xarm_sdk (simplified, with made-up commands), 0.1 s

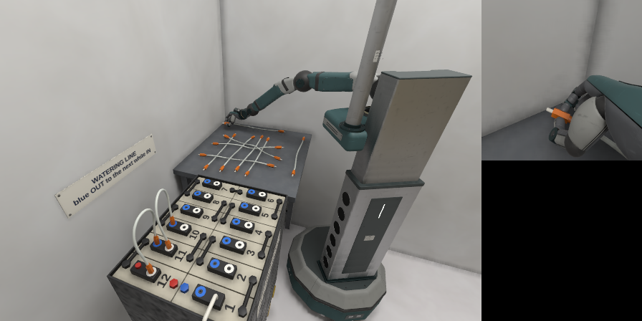R 586 636 867, -3 64 -77, 98 19 12, 2, tips 18 34 106, 18 58 107, 6 45 62. Base. Camera -805 645 1479, 84 -6 -54, -8 -100 -1
arm.set_servo_cartesian([585.7, 635.6, 867.2, 171.4, -39.1, 106.2])
arm.set_gripper_position(20)
arm.move_thumb(17.6, 34.1, 105.5)
arm.move_index(18.5, 57.6, 107.1)
arm.move_middle(6.5, 45.1, 62.2)
base.move(0.0, 0.0, 0.0)

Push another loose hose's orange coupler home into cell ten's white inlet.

arm.set_servo_cartesian([585.9, 635.1, 885.7, 162.3, -34.5, 116.2])
arm.set_gripper_position(0)
arm.move_thumb(18.0, 40.4, 101.6)
arm.move_index(20.5, 47.0, 100.6)
arm.move_middle(6.4, 45.2, 62.1)
